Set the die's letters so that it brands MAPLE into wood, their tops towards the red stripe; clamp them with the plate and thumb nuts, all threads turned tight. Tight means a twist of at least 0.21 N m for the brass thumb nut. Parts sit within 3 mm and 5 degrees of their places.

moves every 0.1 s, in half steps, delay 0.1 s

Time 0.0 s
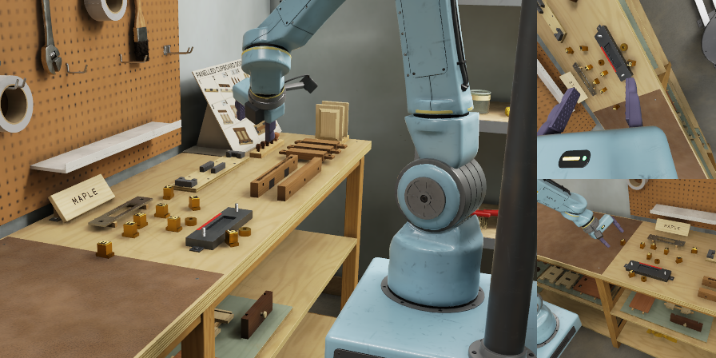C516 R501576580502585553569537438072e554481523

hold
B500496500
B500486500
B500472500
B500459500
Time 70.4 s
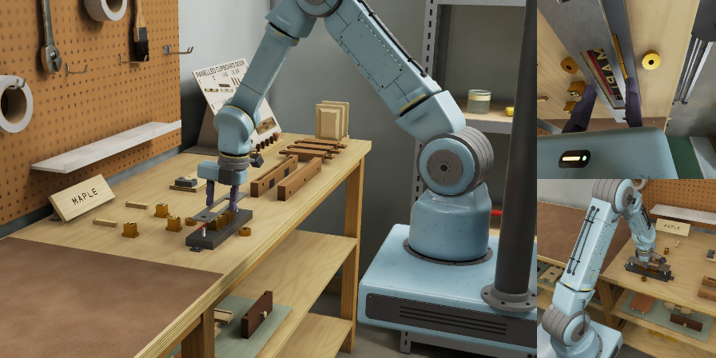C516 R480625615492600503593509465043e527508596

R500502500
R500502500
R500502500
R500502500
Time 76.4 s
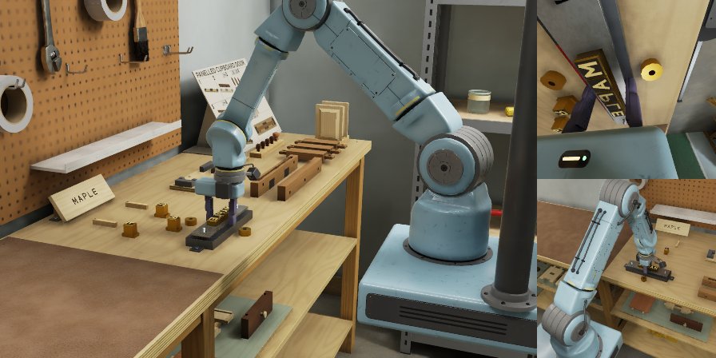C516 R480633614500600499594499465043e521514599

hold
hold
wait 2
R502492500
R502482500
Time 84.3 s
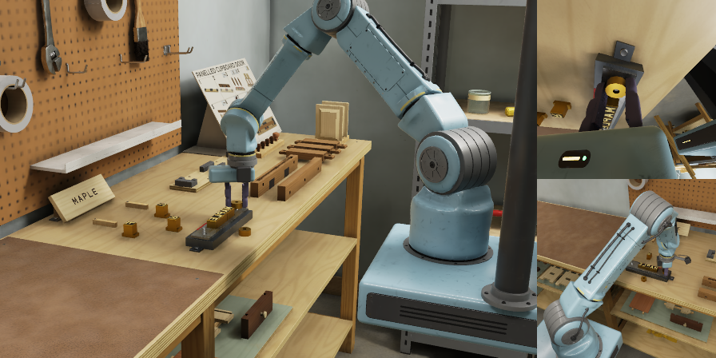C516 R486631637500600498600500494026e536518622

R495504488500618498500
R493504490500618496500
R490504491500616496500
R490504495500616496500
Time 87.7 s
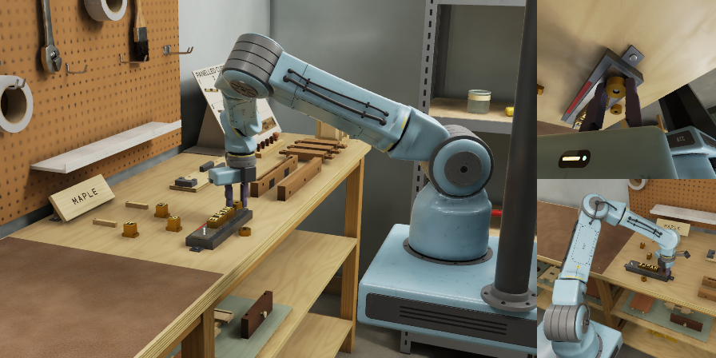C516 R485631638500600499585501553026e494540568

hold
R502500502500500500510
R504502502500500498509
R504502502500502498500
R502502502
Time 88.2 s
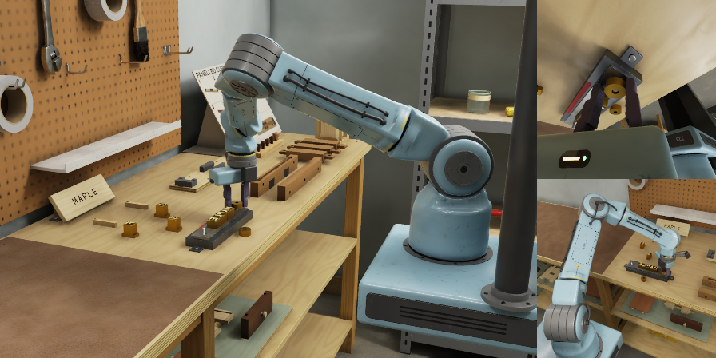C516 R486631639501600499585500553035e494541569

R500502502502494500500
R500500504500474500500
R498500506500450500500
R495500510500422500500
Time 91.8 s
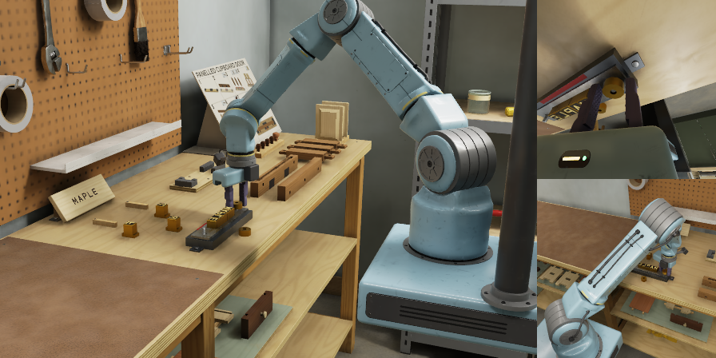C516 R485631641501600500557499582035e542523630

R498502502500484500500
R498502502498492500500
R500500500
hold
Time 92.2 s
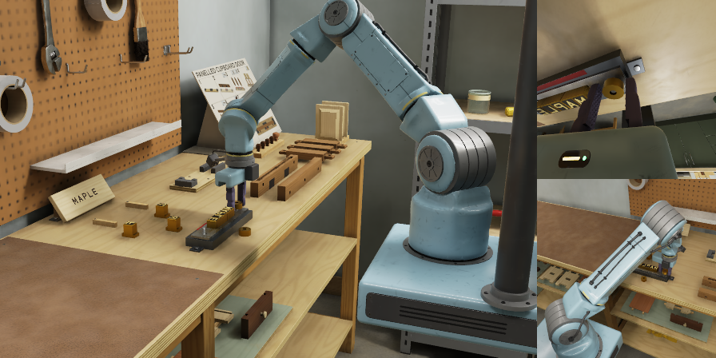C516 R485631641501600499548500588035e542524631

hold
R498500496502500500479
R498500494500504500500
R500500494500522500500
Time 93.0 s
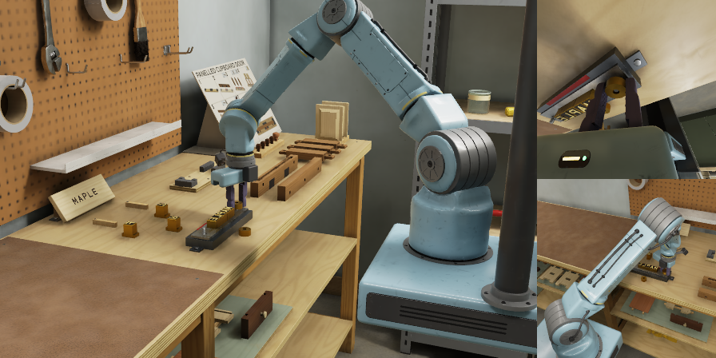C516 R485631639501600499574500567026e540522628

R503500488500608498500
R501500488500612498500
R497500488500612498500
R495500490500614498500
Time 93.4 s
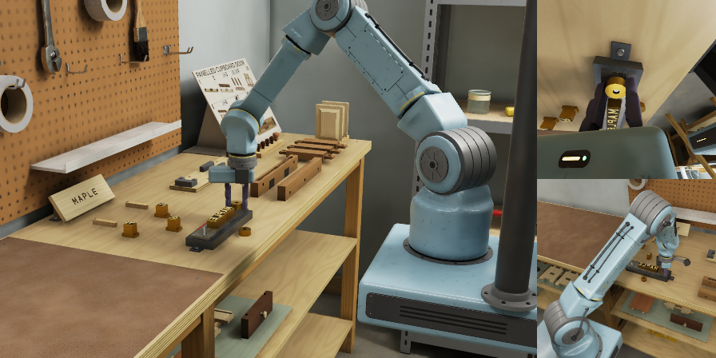C516 R486631636500600498598500481026e534518620

R493500490500614496500
R490500493500614496500
R490500495500612498500
R492500498500586498500
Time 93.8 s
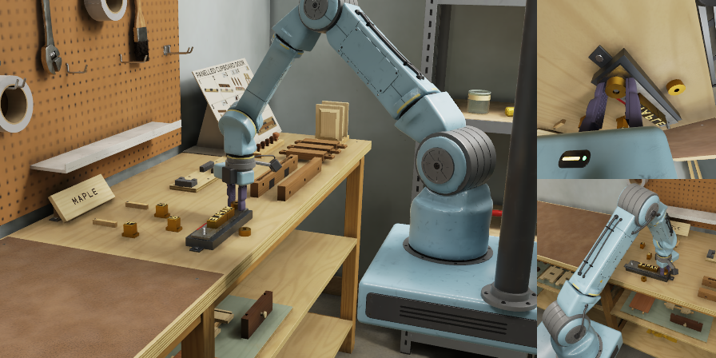C516 R484631634499600499549500413026e528516611

R494500500498556498500
R496500502498540498500
R496500502500538498500
R496500502500538500500
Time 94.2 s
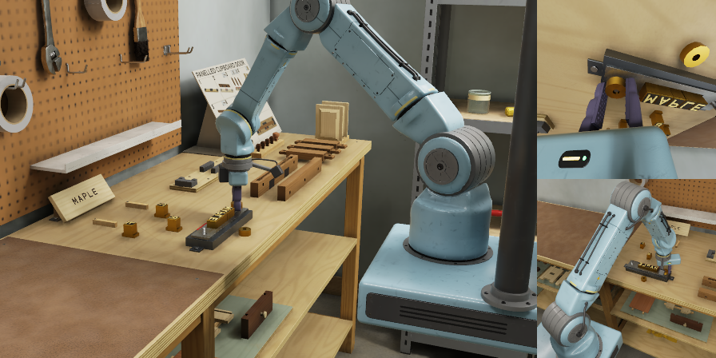C516 R483631634499600499508499400026e525516607

R496500502500540500500
R494502504500566498500
R492502506500596498500
R491502510500610498500
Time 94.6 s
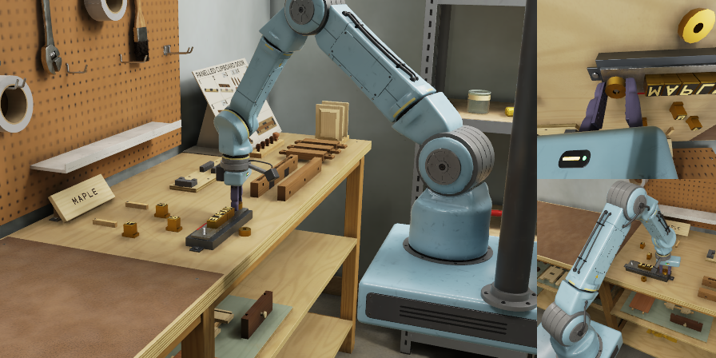C516 R482631634499600499473499404026e522516604

R491502512500616498500
R495502514500614498500
R497502514500614498500
R501502514500614498500
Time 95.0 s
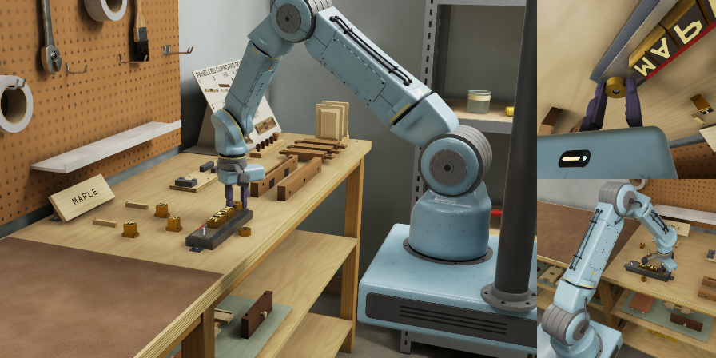C516 R479631636499600500406499467026e514519594

R503502514500614498500
R507502514500616498500
R509502513500614498500
R511502513500616498500
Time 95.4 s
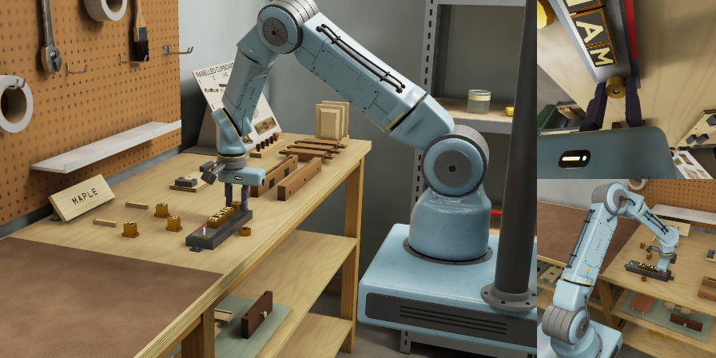C516 R480631639499600501414499551026e507524587

R514502509500614498500
R514502507500612498500
R516502505500614498500
R516502501500616498500
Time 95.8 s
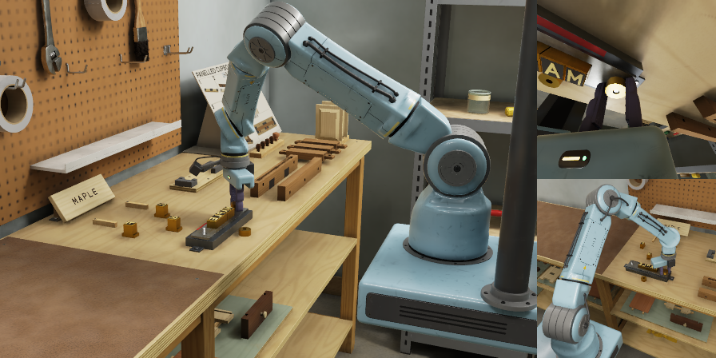C516 R482631640500600501484499599026e501530579

R514502499500614498500
R512500497500606498500
R510500497500592498500e476540467
R508500496500570498500
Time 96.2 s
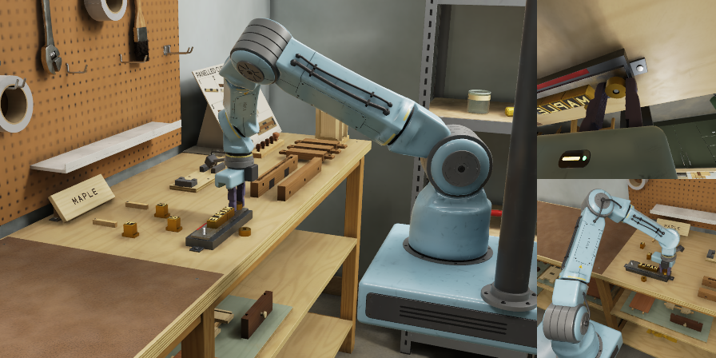C516 R484631639501600500561500580026e496537571

R506500498500550498500
R504500500500532498500
R504500500500520498500
R502500502500510500500
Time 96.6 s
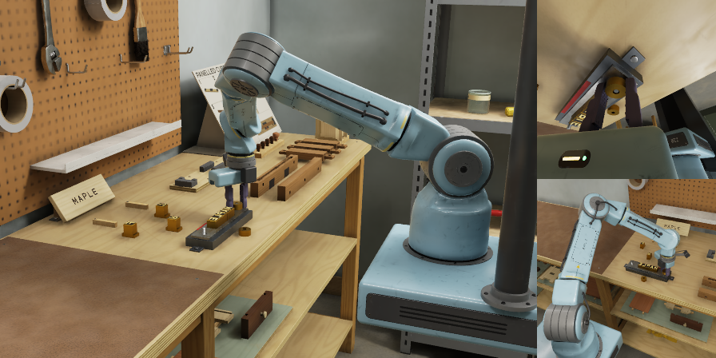C516 R485631638501600499584500554026e494540568

hold
hold
R504500504500498498510
R504500504500496498509
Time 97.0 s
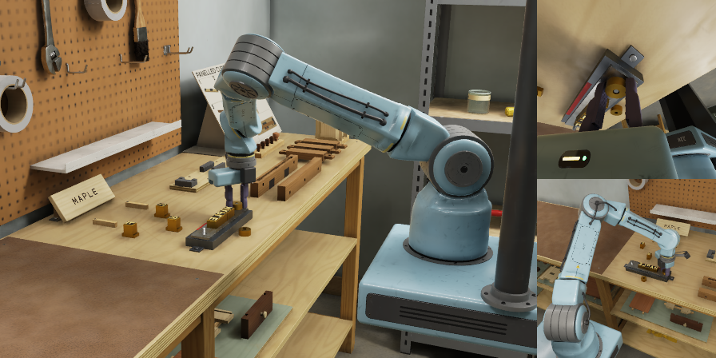C516 R485631638501600499585500552026e494541568

R504502504500478500500
R500502506500454500500
R495500510500426500500
R490500507498406500500
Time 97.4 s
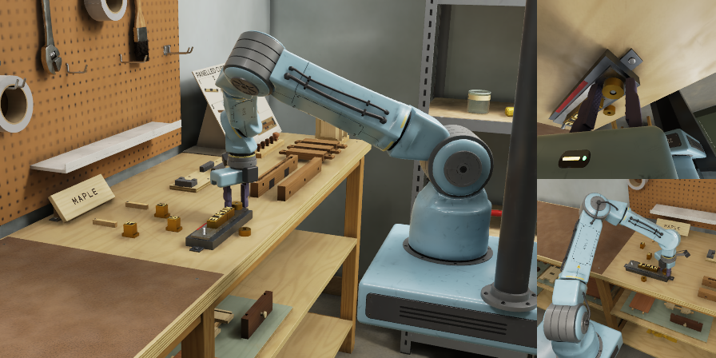C516 R485631640501600500570499571035e496537572

R488500505498394500500
R484500505500386502500
R484500501500386502500
R484500497498386500500
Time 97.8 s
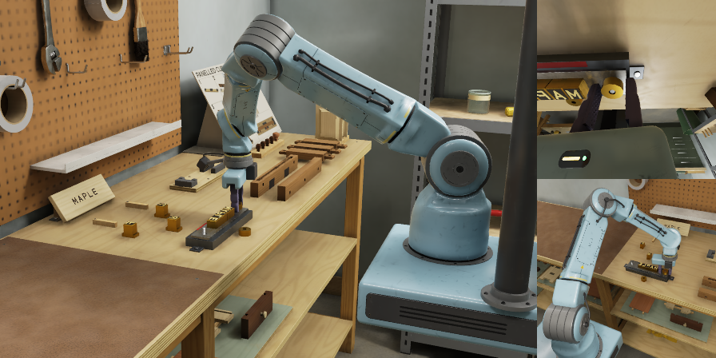C516 R483631641501600501495499600035e501530580

R484500493498386500500
R487500489500386500500
R489498487500386502500
R491500485498384500500
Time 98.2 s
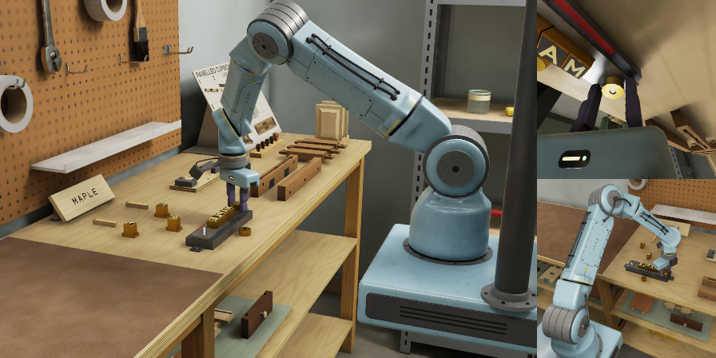C516 R479631639500600501421499561035e507524587

R497500486500386500500
R497500482500388502500
R503498482498388500500
R505498484500384500500
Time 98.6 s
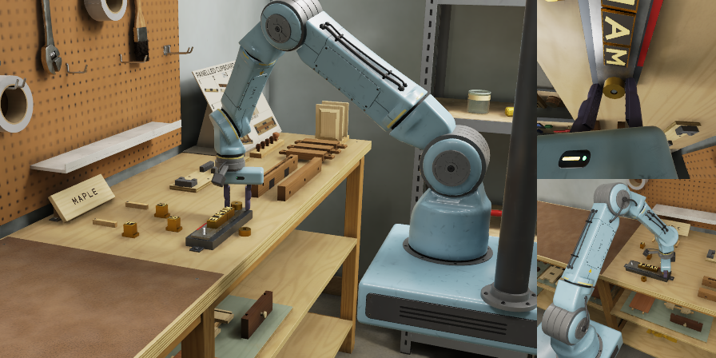C516 R479631636499600500402499478035e514519595

R509500486500388502500
R513500489500386502500
R514500493500388500500
R514500493500386500500
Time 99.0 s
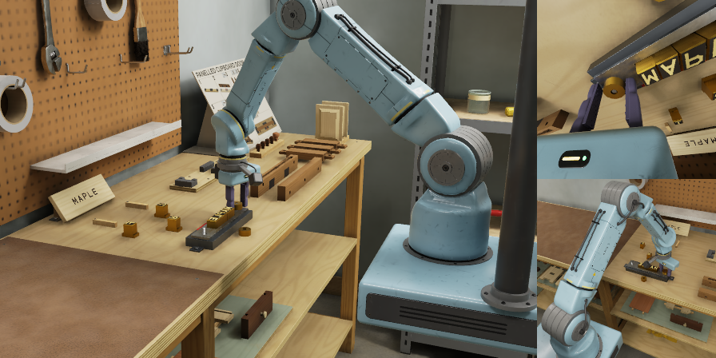C516 R481631633499600500454499411035e521517603

R514500497500386500500
R516500501500388502500
R516500505498388502500
R516498509498388500500
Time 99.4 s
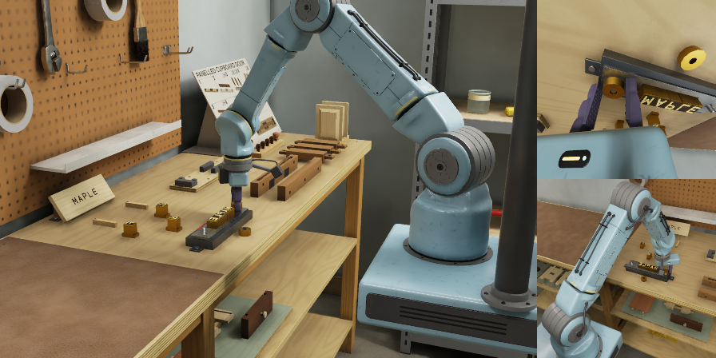C516 R484631633499600499539499408035e529516612

R511500511500388500500
R509500513500388502500
R507500516500386502500
R503500516500388502500
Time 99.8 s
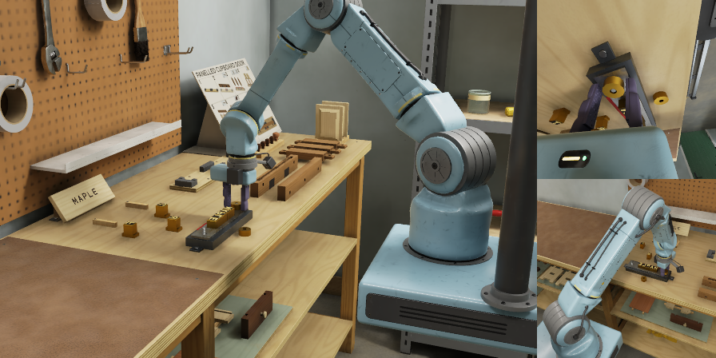C516 R487631636501600499596499471035e536518621

R497500516500390502500e520516531
R495500516500390502500
R495502512500400500500
R493500512500408500500
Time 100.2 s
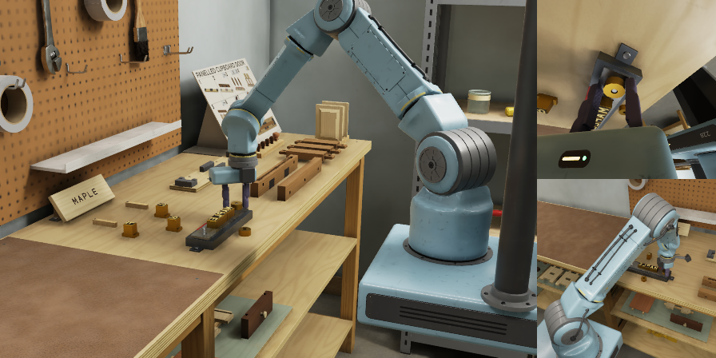C516 R486631639501600500586500551035e540522628

R492500508500432500500
R494500504500454500500
R496500502500470500500
R498500502498482500500
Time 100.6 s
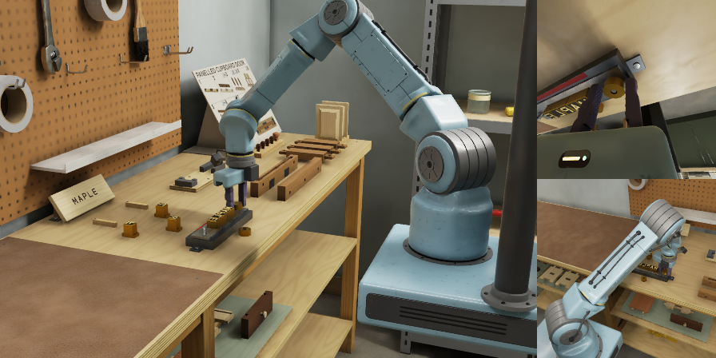C516 R485631640501600500553499585035e542524630

R500500502498490500500
hold
hold
R498500496500502500479
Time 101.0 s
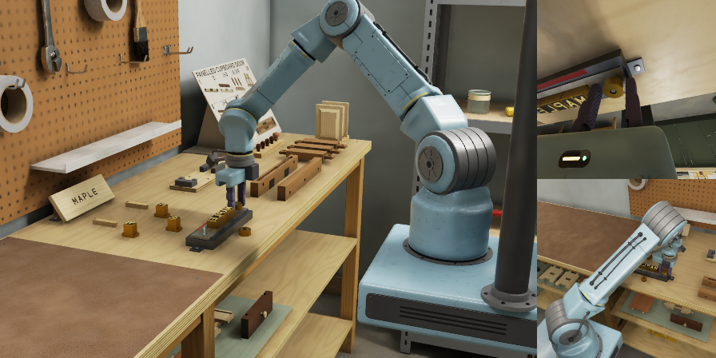C516 R485631641501600499547500588035e542524631

R496500494500504500500
R500500494500522500500
R504500496500546500500
R504502492500574498500
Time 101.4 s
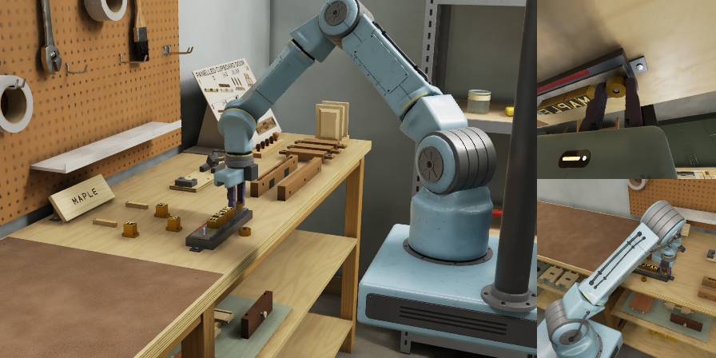C516 R485631640501600499558500582026e541523630

R507502490500594498500
R505502488500604498500
R503502488500608498500
R501502486500612498500
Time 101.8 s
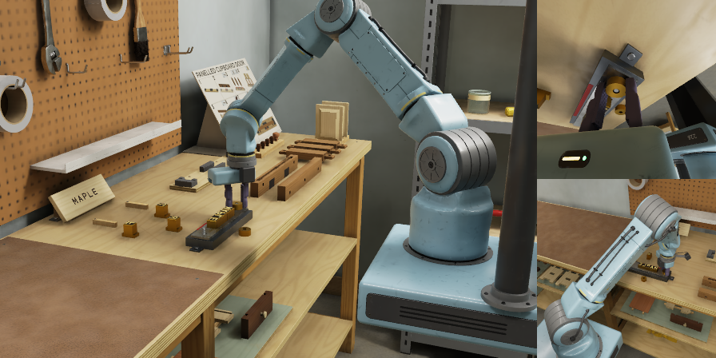C516 R486631638500600499597500524026e537520624

R497502486500614498500
R495502488500614496500
R493502490500614496500
R490502491500616498500
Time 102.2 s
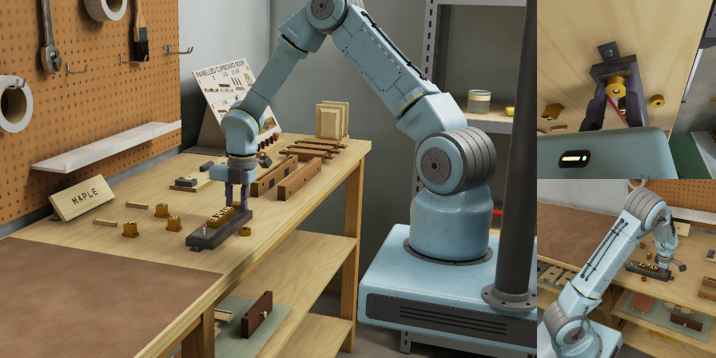C516 R485631635499600499581500442026e531517615

R488502493500614498500
R488502497498614498500
R486502499498616498500
R488502503498614498500
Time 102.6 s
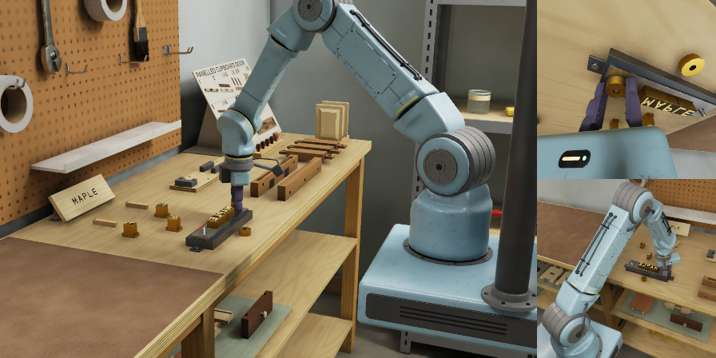C516 R483631634498600499507499400026e525516607

R488502505498614498500
R490502507500612498500
R491502510500614498500
R493502512500616498500
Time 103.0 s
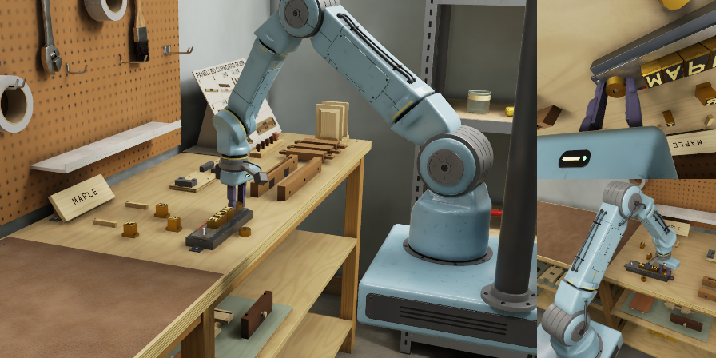C516 R480631634498600500437499423026e519517600

R497502514500614498500
R501502514500612498500
R503502514500616498500
R505502514500616498500
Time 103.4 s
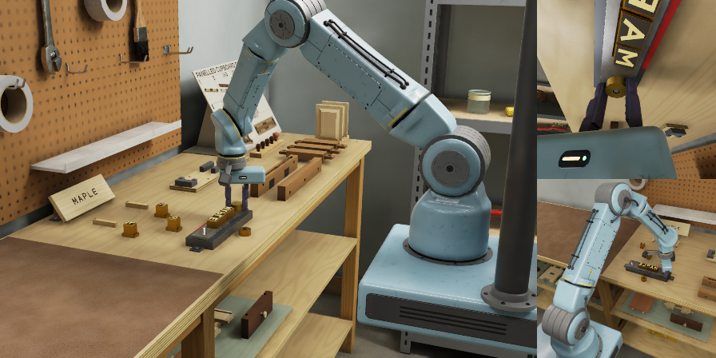C516 R479631637499600501400499498026e512520592

R509502513500616498500
R511502511500616498500
R514502509500612498500
R514502507500614498500
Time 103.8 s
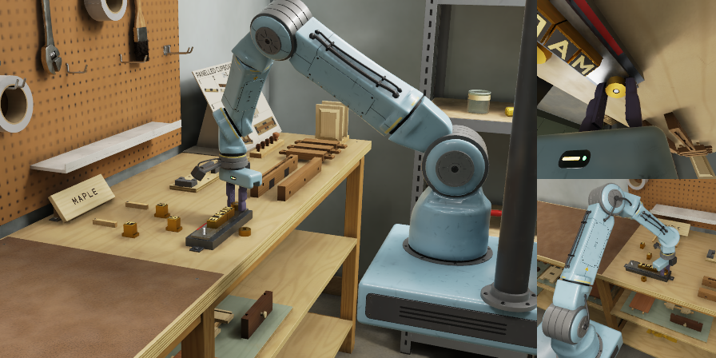C516 R481631640500600501444499583026e504527583

R516502505500614498500
R516502501500616498500
R516502499500614498500
R514502497500604498500
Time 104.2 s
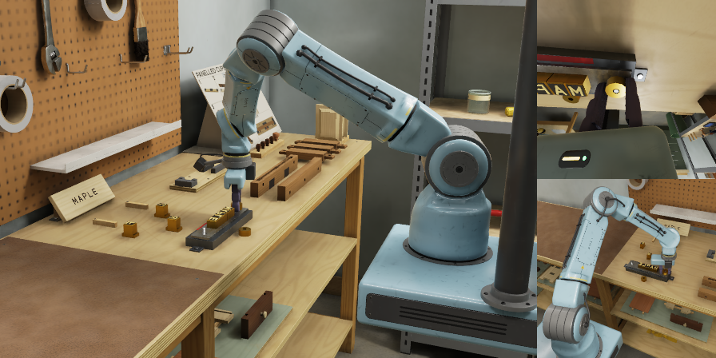C516 R483631640500600500528500596026e498534575

R510502497500590498500
R508502496500572498500
R506502498500548498500
R504502498500530498500
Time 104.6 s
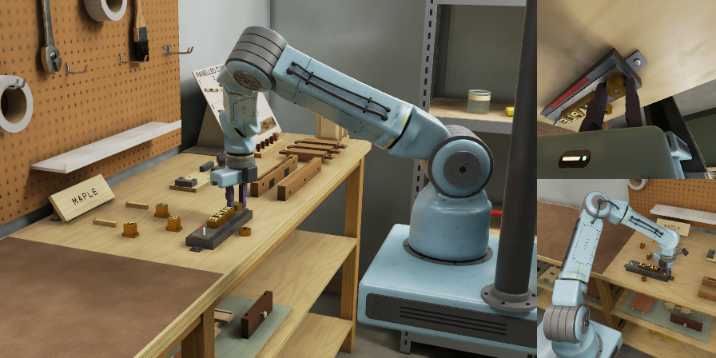C516 R485631639500600499578500563026e495539570

R504502500500520498500
hold
hold
R504502502500500498510
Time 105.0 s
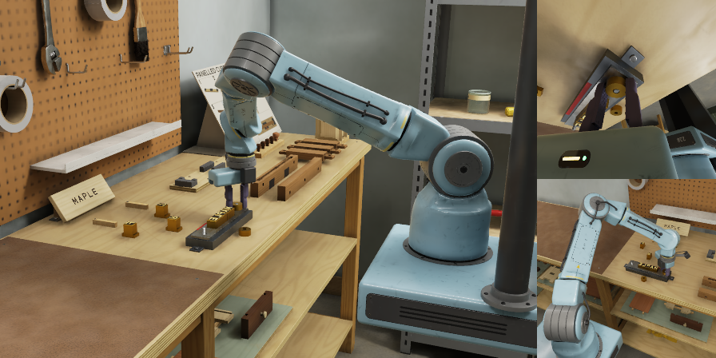C516 R485631638500600499585500552026e494540569

R504502504500496498509
R504502506500476498500
R500500506500454500500
R496500508500428500500
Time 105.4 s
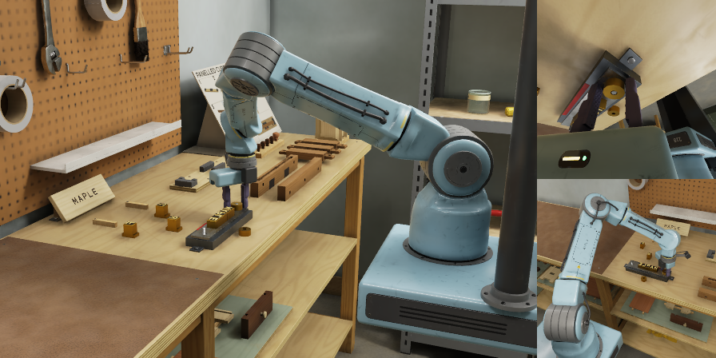C516 R486632640501600499579500562035e496538571

R492500508500406500500
R486500505500392500500
R484500505498386500500
R484500501498386500500
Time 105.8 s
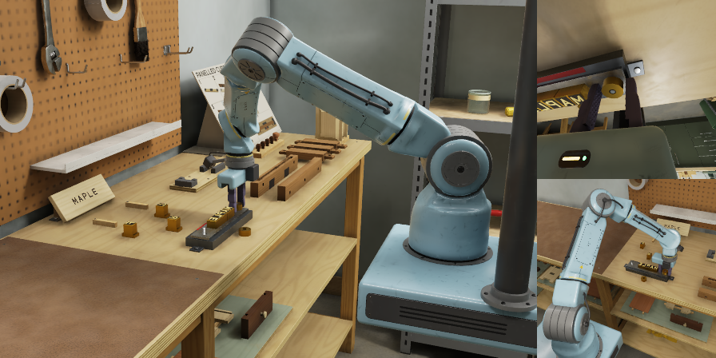C516 R483632641501600501517499599035e500531579

R484500497500386502500
R484500493500386502500
R486500491498386500500
R489500487498386500500
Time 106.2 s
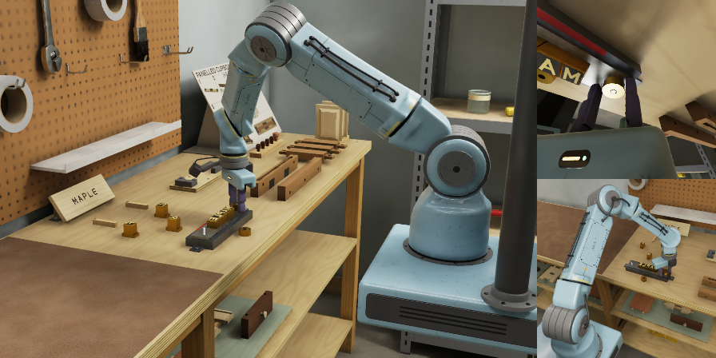C516 R480632640500600501436499577035e506525586

R493500486500386500500
R495500484500386500500
R499498484500388502500
R503500484498388502500
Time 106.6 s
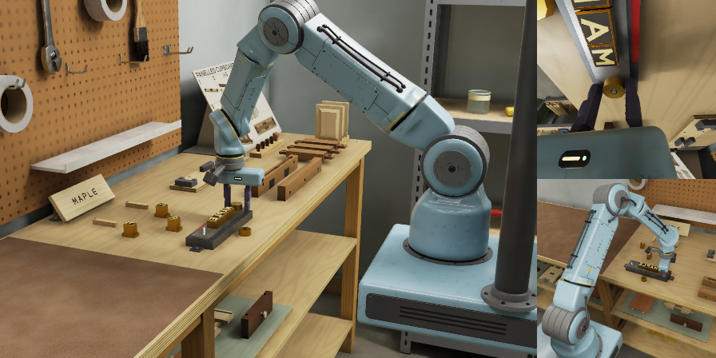C516 R478632637500600501401500510035e511522592

R505498484500384500500
R509500484500386500500
R511500487500384502500
R514500493500388502500
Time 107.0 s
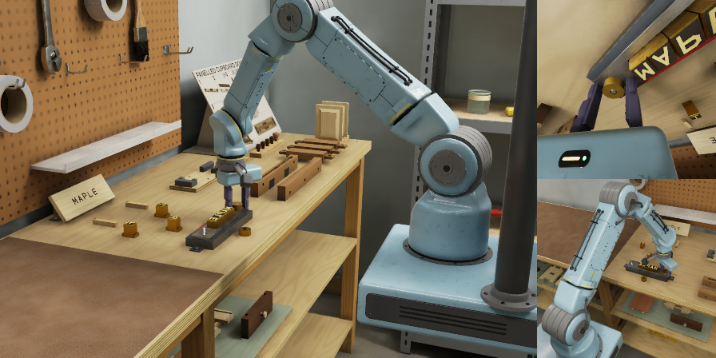C516 R480631634499600500436499423035e520517601

R516500495500388500500
R516498497500386500500
R516500501500386500500
R516500505498386502500e530500536
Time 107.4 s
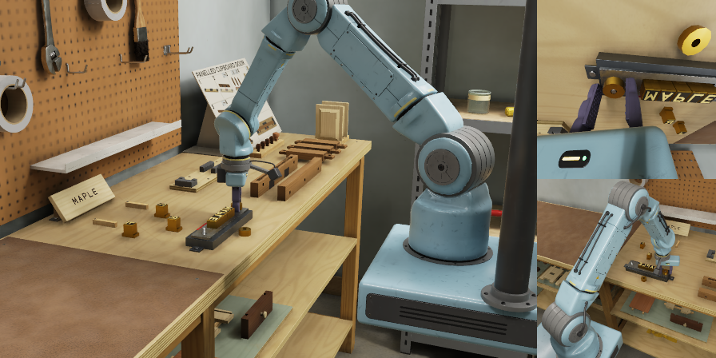C516 R483631633499600499517499401035e527516610

R514500509498386502500e530502538
R511500511500388502500e532506540
R509500513500386502500e532510542
R507500516500384500500e532512542
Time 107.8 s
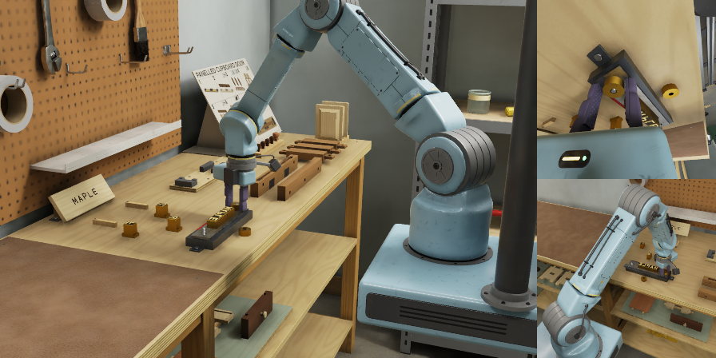C516 R486631635500600498587499450035e534517618

R503500516500386500500
R499500516500388502500
R495500516500390502500
R493500514500400502500
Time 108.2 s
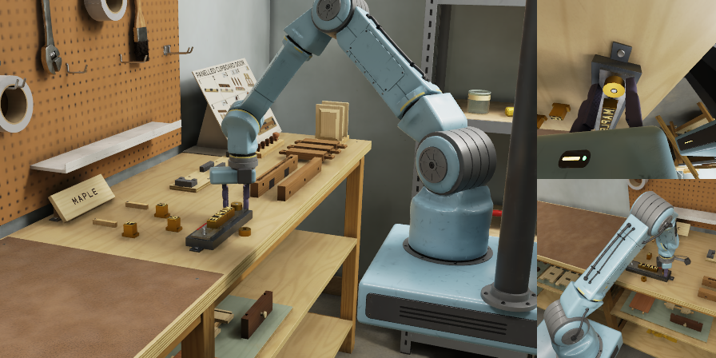C516 R487631638501600499594499533035e539521626

R491500512500410502500
R494500508500430500500
R496502504500452500500
R496500502500470500500
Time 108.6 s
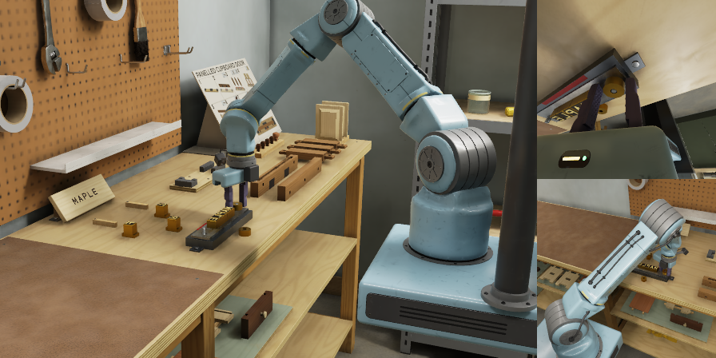C516 R485631640501600500558499581035e542524631

R498500502500482500500
R498500500500490500500
hold
hold
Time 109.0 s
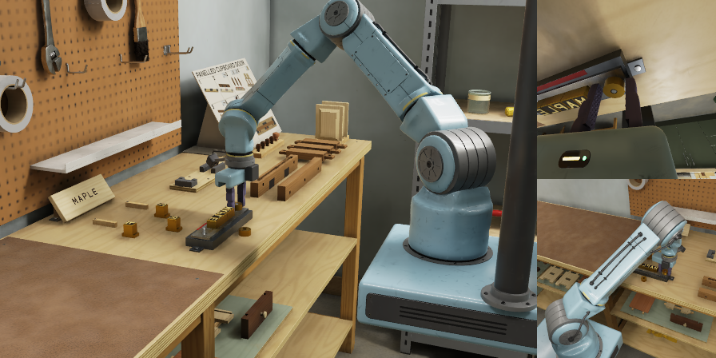C516 R485631641501600500547499588035e542524631

R498500498500502500479
R498500496500504500500
R500500494500522500500
R502500494498546500500
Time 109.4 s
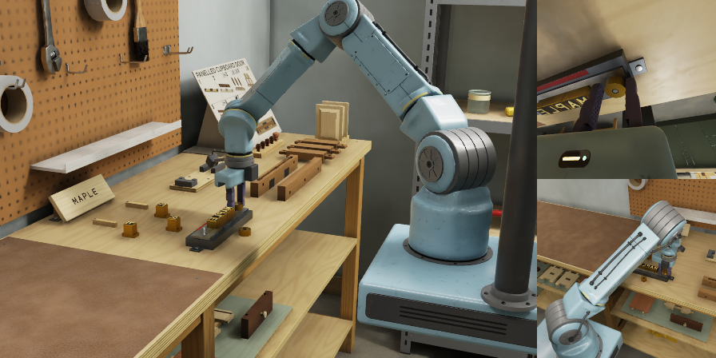C516 R484631640501600500550499586027e542524630

R504500492498574498500
R507500490500594498500
R505500488500604498500
R503500486500606498500
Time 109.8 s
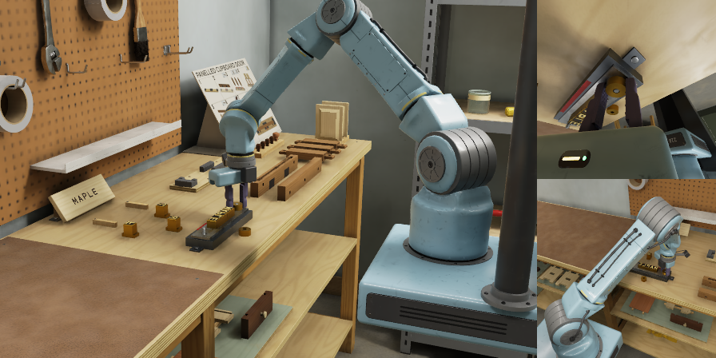C516 R486631639501600499590500543026e539521626

R499502486500612498500
R497502486500614498500
R495502488500612498500
R493502490500614498500
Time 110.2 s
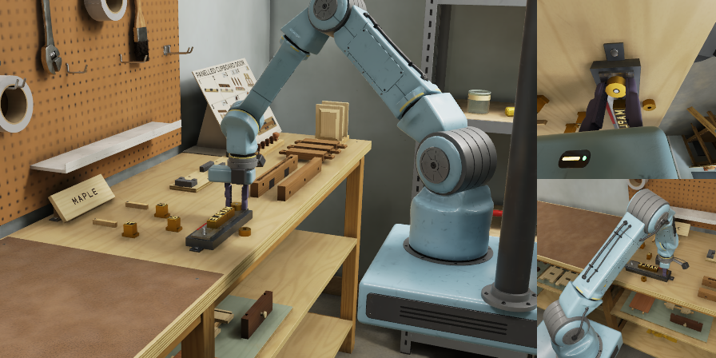C516 R486631636499600499592500461026e533517618

R488502491500616496500
R488502493498614496500
R486502495500614498500
R486502499500616498500
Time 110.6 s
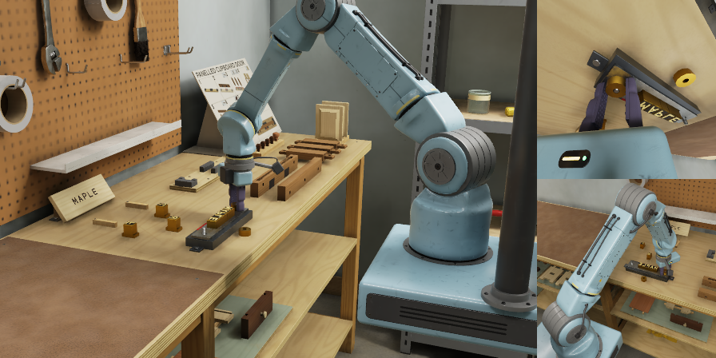C516 R484631634499600499528499404026e526516609

R488502503500612498500
R488502505500614498500
R490502507500614498500
R491502510500616498500
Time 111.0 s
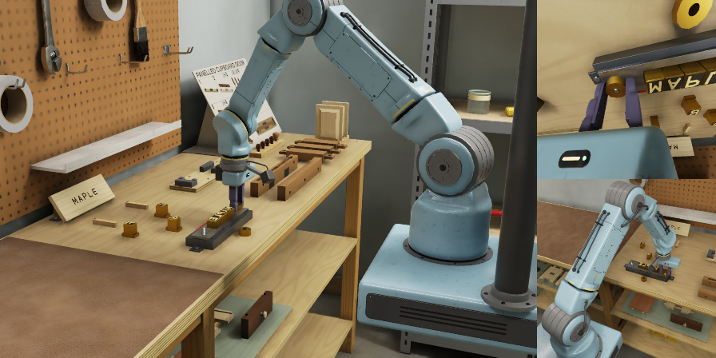C516 R481631634499600500445499417026e519517601

R493502512500616498500
R497502514500614498500
R499502514500616498500
R503502514500616498500
